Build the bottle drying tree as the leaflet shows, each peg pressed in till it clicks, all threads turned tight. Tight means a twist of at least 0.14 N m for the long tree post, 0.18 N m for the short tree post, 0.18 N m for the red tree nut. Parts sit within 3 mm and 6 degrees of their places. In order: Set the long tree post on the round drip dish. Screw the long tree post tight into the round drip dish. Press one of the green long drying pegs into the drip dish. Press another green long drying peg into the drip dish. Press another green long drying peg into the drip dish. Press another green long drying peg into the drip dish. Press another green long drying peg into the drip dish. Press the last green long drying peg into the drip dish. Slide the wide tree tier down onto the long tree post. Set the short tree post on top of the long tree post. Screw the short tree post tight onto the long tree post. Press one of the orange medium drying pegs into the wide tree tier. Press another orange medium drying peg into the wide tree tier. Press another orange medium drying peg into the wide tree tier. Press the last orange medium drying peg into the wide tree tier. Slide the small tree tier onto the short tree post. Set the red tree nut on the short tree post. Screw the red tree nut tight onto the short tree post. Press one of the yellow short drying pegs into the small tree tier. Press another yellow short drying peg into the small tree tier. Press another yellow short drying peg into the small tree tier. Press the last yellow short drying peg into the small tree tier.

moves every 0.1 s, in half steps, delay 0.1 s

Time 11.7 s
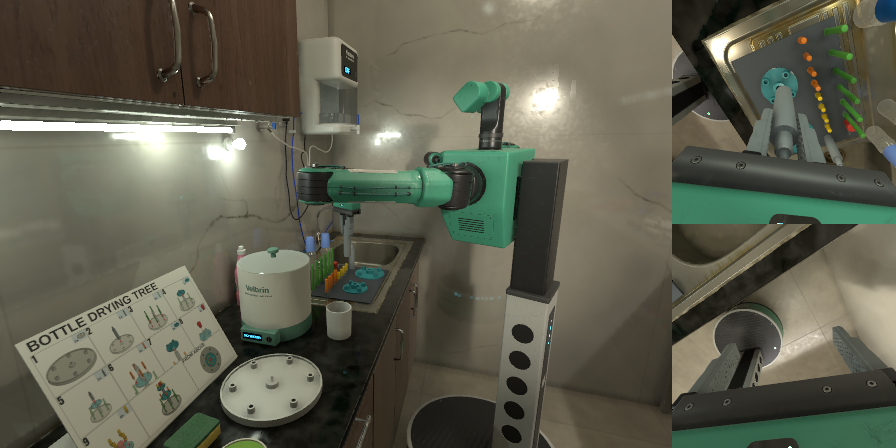C513 R620580692501600500564499577110e713521697 L513589590500600501438499578027e490529498

B500500527
B500500541
B500500552
B500500562
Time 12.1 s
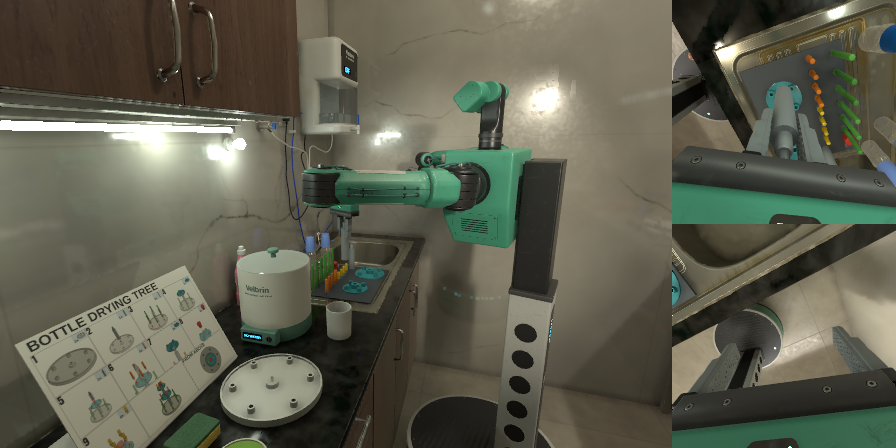C513 R604580689501600500555500584110e695521704 L509589575499600501429499571027e497529481

B500499569
B500499572
B500500573
B500500571
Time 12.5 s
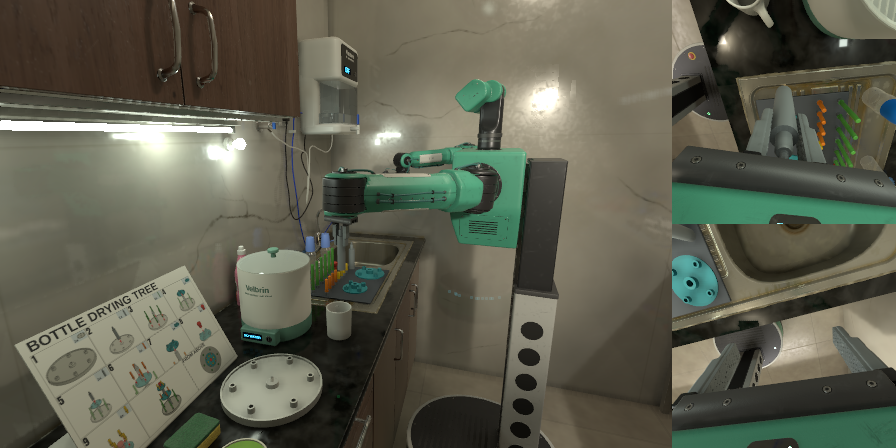C513 R575580677501600500536500593110e661521712 L507589546499600501416499554027e515529452

B500500566
B500500557
B500500546
B500500534
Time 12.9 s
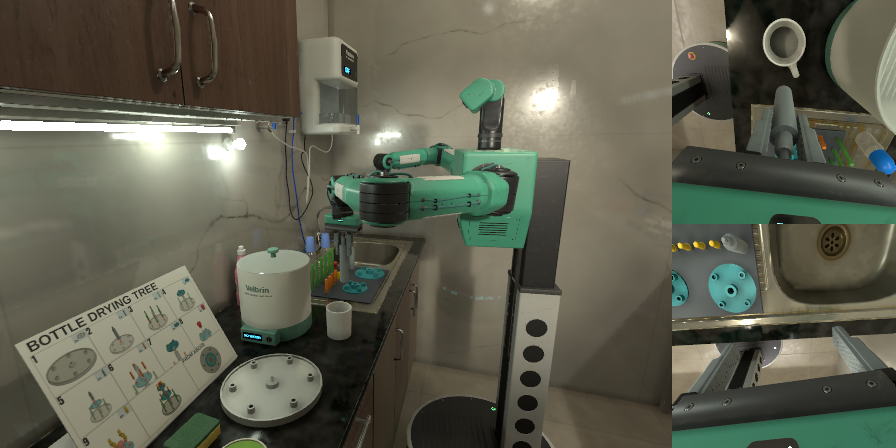C513 R553580663501600501519499598110e632521713 L509589522499600501408499538027e534529431

B500500520
hold
hold
hold
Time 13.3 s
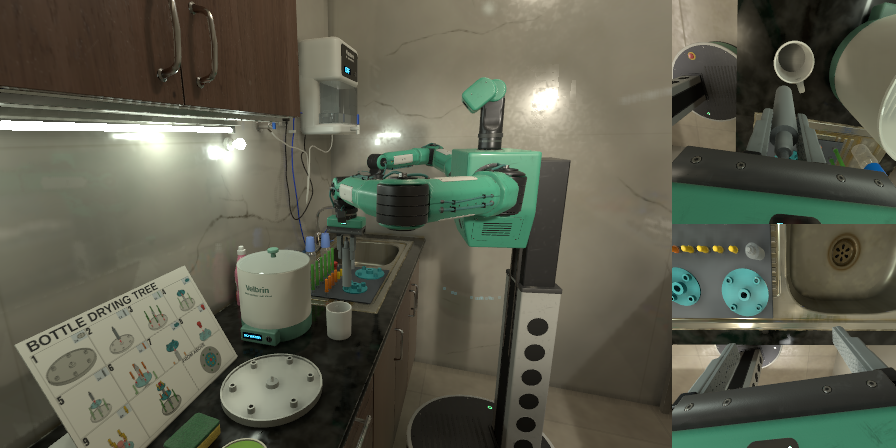C513 R549580660501600501516499599110e627521712 L510589517499600501406499535027e538529427

hold
hold
L491502480500488500500
L479504461500476500500
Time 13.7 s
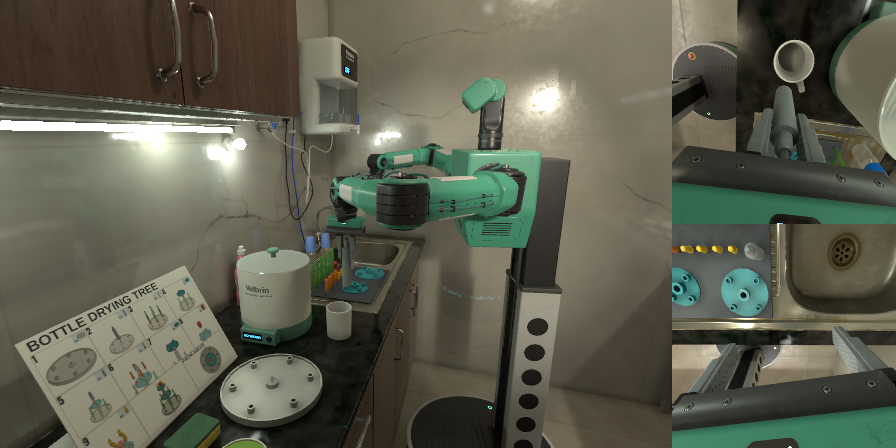C513 R549580660500600500516499599110e627521712 L509589516499600501405499532027e539530426

L467506436500470500500
L456510417500470500500
L445512403500470500500
L439512397500470500500e539502463
